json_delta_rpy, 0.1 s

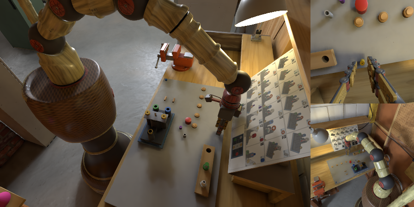R 621 -449 843, -1 0 -100, 74 67 0, 29. Base. Camera 244 -775 1522, 17 65 -74, 94 -34 -8

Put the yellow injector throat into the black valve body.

{"arm": {"position": {"x": 0.0, "y": -0.5, "z": -4.4}, "grip": 0.18}}
